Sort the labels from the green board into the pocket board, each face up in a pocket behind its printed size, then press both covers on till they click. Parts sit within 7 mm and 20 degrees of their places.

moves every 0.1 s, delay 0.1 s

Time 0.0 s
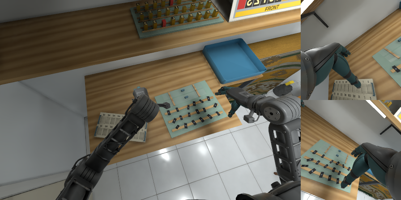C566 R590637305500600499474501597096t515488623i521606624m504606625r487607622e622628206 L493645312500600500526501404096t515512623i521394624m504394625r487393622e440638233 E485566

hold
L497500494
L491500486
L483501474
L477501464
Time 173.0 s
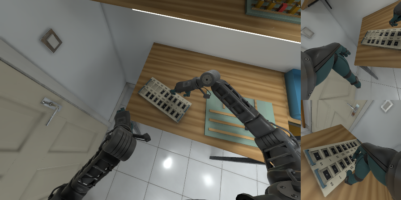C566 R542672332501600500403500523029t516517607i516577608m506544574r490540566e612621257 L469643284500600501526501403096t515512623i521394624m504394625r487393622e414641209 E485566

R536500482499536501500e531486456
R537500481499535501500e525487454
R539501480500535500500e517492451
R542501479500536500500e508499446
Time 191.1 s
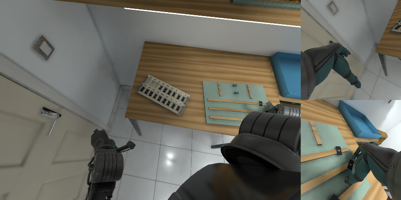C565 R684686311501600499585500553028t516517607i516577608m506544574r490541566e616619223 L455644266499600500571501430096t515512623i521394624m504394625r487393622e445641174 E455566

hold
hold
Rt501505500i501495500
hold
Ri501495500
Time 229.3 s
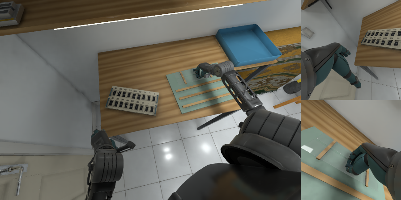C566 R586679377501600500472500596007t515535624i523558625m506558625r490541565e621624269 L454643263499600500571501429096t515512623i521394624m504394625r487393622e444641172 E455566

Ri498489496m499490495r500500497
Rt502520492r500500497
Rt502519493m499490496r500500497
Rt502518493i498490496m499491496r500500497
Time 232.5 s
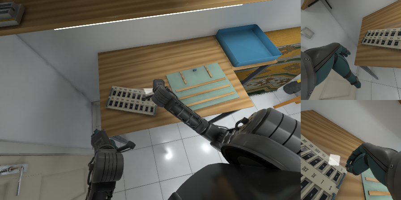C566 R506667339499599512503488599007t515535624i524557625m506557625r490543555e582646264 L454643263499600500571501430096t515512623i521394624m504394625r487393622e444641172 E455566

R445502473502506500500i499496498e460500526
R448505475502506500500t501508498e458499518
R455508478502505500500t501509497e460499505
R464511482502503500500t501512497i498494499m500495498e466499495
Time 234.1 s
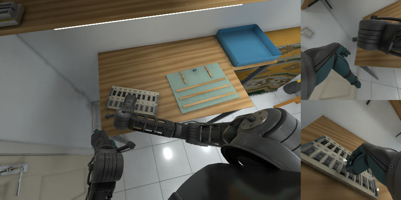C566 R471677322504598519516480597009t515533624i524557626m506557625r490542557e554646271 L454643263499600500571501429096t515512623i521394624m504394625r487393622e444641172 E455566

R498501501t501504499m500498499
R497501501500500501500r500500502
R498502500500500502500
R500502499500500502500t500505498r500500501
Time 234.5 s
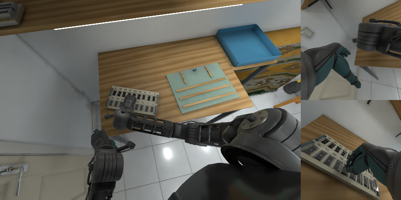C566 R470677322504598519516480597009t516533625i524557625m507557625r490541559e553646271 L454643263499600500571501429096t515512623i521394624m504394625r487393622e444641172 E455566

R501502499
R500501497500500501500t500506498
R500501495t501509498i499496499m499496499r500500499
R500501496497500501500t501512497i499494498m499495498r500501498
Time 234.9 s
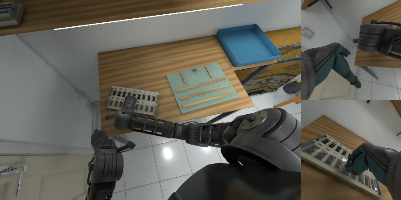C566 R470678321502598520516480597009t516534624i524557625m507558625r490542560e554646271 L454643263499600500571501429096t515512623i521394624m504394625r487393622e444641172 E455566

R501502501493500501500m499494498r500501497
R501503503489500502500t501508498
R501504504489500502500t501507498i499495498m500495498r500501498
R501504503492500501500t501506498m500496498
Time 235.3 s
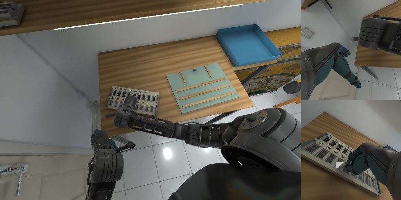C566 R470679321500599510517490598007t516535624i524557626m506558626r490543557e554646270 L454643263499600500571501429096t515512623i521394624m504394625r487393622e444641172 E455566

R501504502496500500500t501505498i499497499m500498498
Ri499498500m500498499r500499501
Rt501509498i499497499m500497499
R501503500500500500500t502514496i499495498m500495498
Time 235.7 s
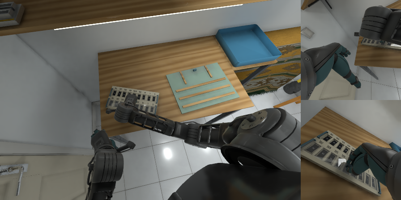C566 R470679321499600503517497599008t515533624i524557625m506557625r490543557e553646270 L454643263499600500571501429096t515512623i521394624m504394625r487393622e444641172 E455566

Rt502517495i499493497m500494497r500500499
R501502500t502515496r500501499
R501501501t502514496i499494498m500494498
Rt502513496
R501501502500501500500t501512496i498495498m499495498
Rt501510497m499496498
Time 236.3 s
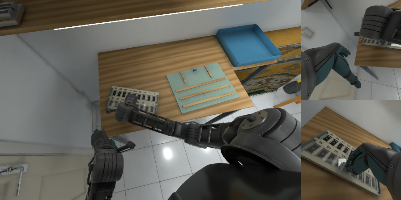C566 R470679321498600503517498599007t516534624i524557625m507557625r490543556e554646270 L454643263499600500571501429096t515512623i521394624m504394625r487393622e444641172 E455566

R501502501t501508498i499496499r500500499
R501502501m500497499
Rt501508498
R501502500t501508498i499497499
Rt501507498m500498499r500500501
Rt500506498i500498499r500499502
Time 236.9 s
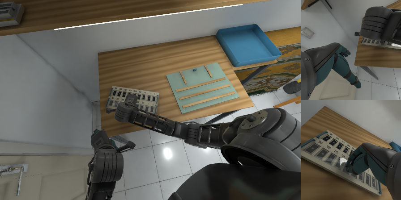C566 R470680322498600503518498598008t516534624i524557625m506557625r490543556e554646270 L454643263499600500571501429096t515512623i521394624m504394625r487393622e444641172 E455566

Rt500505499m500499500
Rr500499502
Rt501509498i499496499m500497499
R500502500t502516495i498493498m499493497
R500503500t503525490i497489496m499489495
R500506500t503527488i497487495m499488494r500501499e501499504
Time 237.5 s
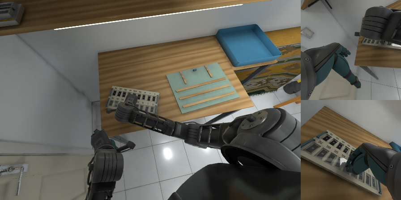C566 R470680322498600503518498598007t516534624i524557625m506557625r490542558e554646270 L454643263499600500571501429096t515512623i521394624m504394625r487393622e444641172 E455566

R501509500t503528488i498486495m499488494r500501498e503499507
R501511500e504499508
R501514500i497487494m500488494e503500508
R501515500e503500506
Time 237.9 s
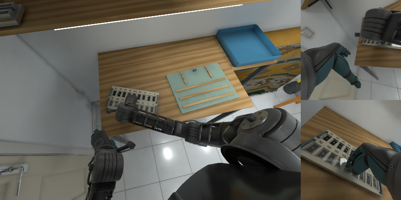C566 R470681322498600503518497598006t515535624i524555625m505556624r490543557e554646272 L454643263499600500571501429096t515512623i521394624m504394625r487393622e444641172 E455566

R502516499
R502516499
R502516500500500498500
R502514500
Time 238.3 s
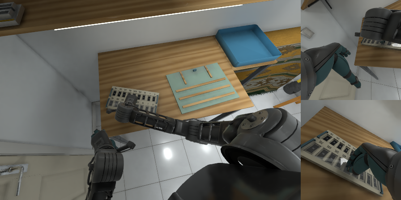C566 R470681322497600503518498598006t514535624i522555625m507556624r490543556e555645274 L454643264499600500571501429096t515512623i521394624m504394625r487393622e444641171 E455566

R502509499
R502505499
R501501500
R501498500
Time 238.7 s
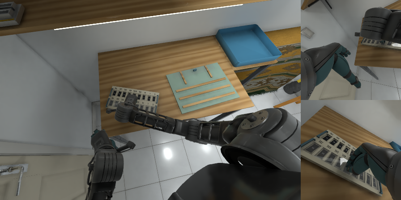C566 R470680322498600502518498598006t515535624i522556625m507556624r490543556e555645274 L454643263499600500571501429096t515512623i521394624m504394625r487393622e444641172 E455566

R501497500
R501496500
hold
hold
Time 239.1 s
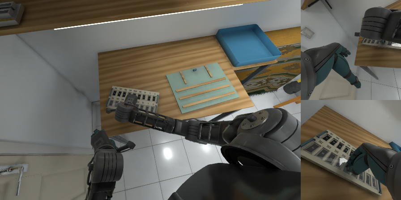C566 R470680321499600502518498598006t515535624i522556625m507556625r490543556e554645274 L454643263499600500571501429096t515512623i521394624m504394625r487393622e444641172 E455566

hold
R500499500t502521492i499489496m498490495
R500500500t501507498i500496499m499496499
Rt500499500i500501500m500501500
Rt500497500i499503500m501503500
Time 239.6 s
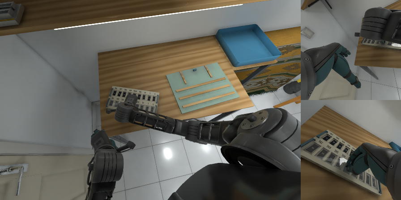C566 R470680321499600503518497598009t515534624i523557625m507557626r490543556e554645274 L454643263499600500571501429096t515512623i521394624m504394625r487393622e444641172 E455566

Rt500496499i500505499m501505499
R500497500t500492500i500509500m500510500r500498504
R500490500t500494500m500508500r500499505
R501483501m499505500r500499505
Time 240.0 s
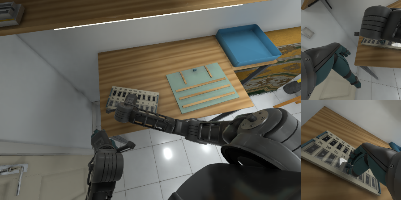C566 R470679321499600503518497598022t515528624i523564625m507565625r490542558e554645274 L454643263499600500571501429096t515512623i521394624m504394625r487393622e444641172 E455566

R507479505500499500500i501502500r500499505
R516478510499498500500r500499505
R530481518499496499500e525499513
R541485525500495499500t500501500e537498515
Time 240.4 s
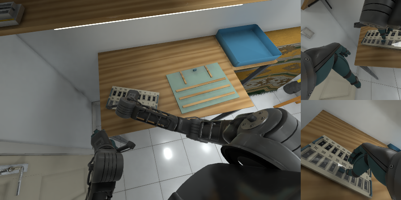C566 R475670324498600502516498599027t515526624i524567625m506567625r490540565e556645276 L454643263499600500571501429096t515512623i521394624m504394625r487393622e444641172 E455566

R549491530500494500500e546497513
R552497532500494500500e551494510
R553500533500494500500e552490508
R553500533500494500500e551486506
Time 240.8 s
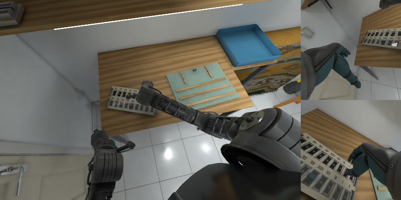C566 R496666337499600502507498600026t515526624i524567625m506567625r490541566e575644281 L454643263500600500571501429096t515512623i521394624m504394625r487393622e444641172 E455566

R553500533500494499500
R553500533500494499500
R553501533500494500500
R553501533500494500500
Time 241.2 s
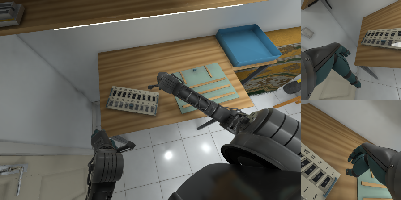C566 R522666354499600501497499600026t515527624i524567625m506567625r490541566e601635283 L454643263500600500571501429096t515512623i521394624m504394625r487393622e444641172 E455566

R554500533500494500500
R553500533500494500500
R553501533500494499500
R553501533500494499500e527476501
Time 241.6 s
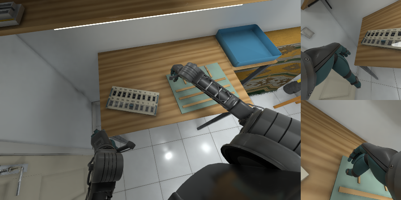C566 R545666368499600501487499599026t515527624i524567625m506567625r490541566e616625282 L454643263500600500571501429096t515512623i521394624m504394625r487393622e444641172 E455566

R553500534500494500500
R553501533500494500500
R551504531500494499500
R547507529500494499500
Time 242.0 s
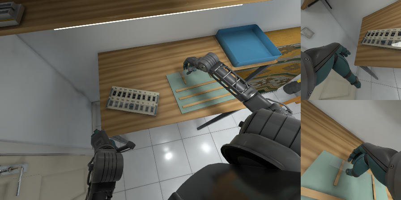C566 R565667380499600500479500598026t515527624i524567625m506567625r490541566e623618282 L454643263500600500571501429096t515512623i521394624m504394625r487393622e444641172 E455566

R539509525500495500500
R530512519500497500500
R518513511
R509512505500499499500
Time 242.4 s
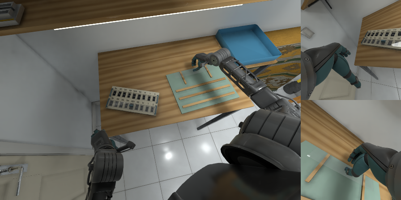C566 R580671390499600500473500596026t515527624i524567625m506568625r490541566e626613285 L454643263499600500571501429096t515512623i521394624m504394625r487393622e444641172 E455566

hold
R501502500
hold
hold
R499506501
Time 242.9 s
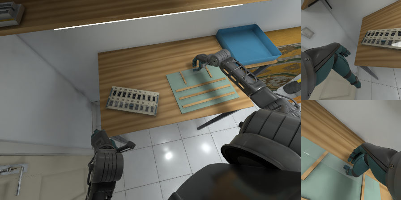C566 R581673390500600500472500596026t515527624i524567625m506567625r490541566e626613286 L454643263499600500571501429096t515512623i521394624m504394625r487393622e444641172 E455566

R500513502
R500515502
R500513500
R500507500
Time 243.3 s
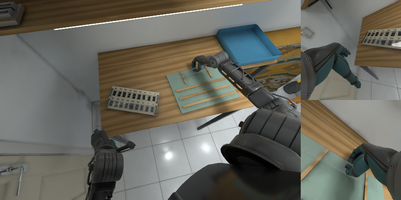C566 R581678391500600500472500596026t515527624i524567625m506568625r490541566e624614287 L454643263499600500571501429096t515512623i521394624m504394625r487393622e444641172 E455566

hold
hold
hold
Rt500509500i500490500m500490500
Rt501511498i499495499m500495499r500500499
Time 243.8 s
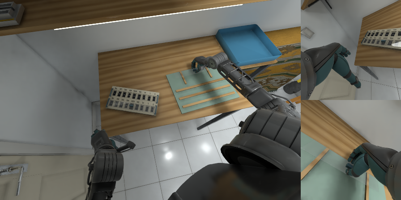C566 R581679391500600500472500596022t515528624i524566625m506566625r490541566e624615287 L454643263499600500571501429096t515512623i521394624m504394625r487393622e444641172 E455566

Rt500502500i500497500m500497500r500499500
Rt500502500i500497500m500497500
Rt499500501r500500501
hold
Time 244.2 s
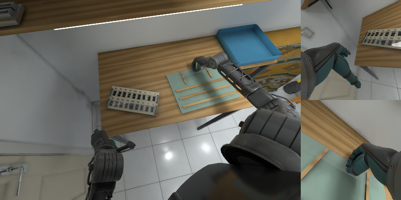C566 R581679391500600500472500596012t515533624i524561625m506561625r490540566e624615287 L454643263499600500571501429096t515512623i521394624m504394625r487393622e444641172 E455566

Rt501507498i499496499m500497499r500501500
Rt503523491i498489496m499490495r500500497
Rt504532484i497484493m499485492
Rt503526488i498486494m499487493r500500497
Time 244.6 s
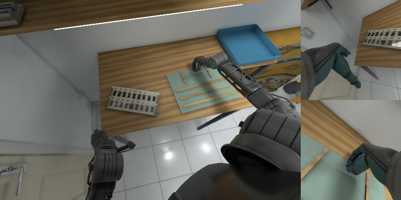C566 R581679391500600500472500596006t515537623i523558625m506558624r490540564e624615287 L454643263499600500571501429096t515512623i521394624m504394625r487393622e444641172 E455566

Rt503524490m499487494r500500497
Rt502521491i498487495m499488495r500500497
Rt502519492i497489496m499490495r500500497
R500498500t502516494i498492497m500492496r500500497
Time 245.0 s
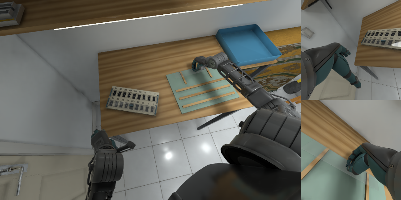C566 R581679391500600500472500596006t515536623i524558625m506558625r490540560e624615287 L454643263499600500571501429096t515512623i521394624m504394625r487393622e444641172 E455566

R500494500t501513495i498493497m500493497
R500486500t501512496i499493498m500494498r500501497
R500479500
R499480500t501513496m499493497e506491501
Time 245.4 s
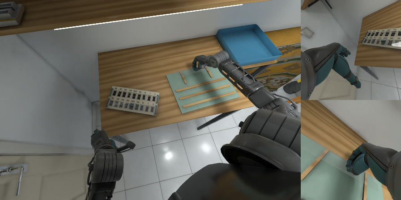C566 R581675391500600500472500596007t515536623i524558625m507558625r490541557e625614286 L454643263499600500571501429096t515512623i521394624m504394625r487393622e444641172 E455566

R500490500r500501499
R500497501
Rt501512496m500494497r500502499
Rt501511497i499494498m500495498
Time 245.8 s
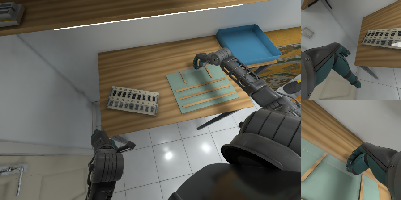C566 R581671391500600500472500596007t515535624i524558625m506558625r490542556e626612287 L454643263499600500571501429096t515512623i521394624m504394625r487393622e444641172 E455566

R497497498t501510497i499495498
R490492495501501500500
R479490490502503500500t501509497m500496498
R467491484503504500500
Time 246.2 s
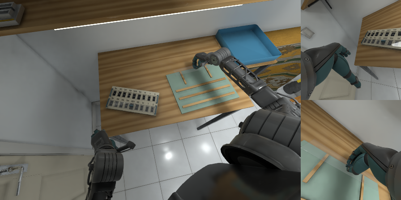C566 R579669390500600501473499596008t515535624i524558625m506558625r490544555e626612286 L454643263499600500571501429096t515512623i521394624m504394625r487393622e444641172 E455566

R455493478503505501500
R446496474502507501500t501510497m499495498
R442498473502507500500t501511496
R440498472502507500500t501512496i499494498m499494497
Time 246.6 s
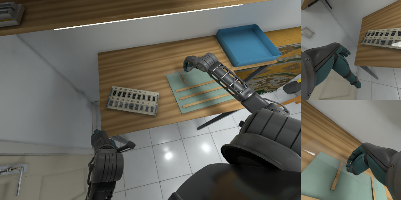C566 R558667380500600505482495598008t515535624i524558625m506558625r490544555e621619283 L454643263499600500571501429096t515512623i521394624m504394625r487393622e444641172 E455566

R441499472502507500500t501513496e471524504
R441500472503507500500t501513496i499493498m500493497e467523505
R441499472503507500500t501514495e462524504
R440499472502507501500e456524503
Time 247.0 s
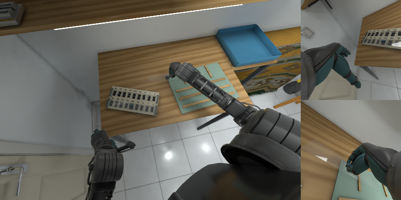C566 R533667368501600509492491599007t515535624i524558625m506558625r490544555e609629284 L454643263499600500571501429096t515512623i521394624m504394625r487393622e444641172 E455566

R440500472502507500500t501513496e452523503
R441500472502507500500t501512496e449520501
R441500472502507500500t501511497e446517499
R441500472502507500500t501510497i499494498m499494498e444513498
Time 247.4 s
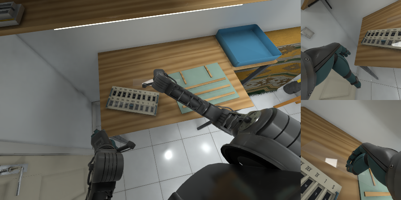C566 R504667355502599512505488599007t515535624i524557625m506558625r490544555e583641285 L454643263499600500571501429096t515512623i521394624m504394625r487393622e444641172 E455566

R442501473502506499500i499495498m499495498
R445504474502506499500t501510497
R452508477502506500500t501509498i499496499m500496498e456501498
R461512481503504500500t501508498e469496506
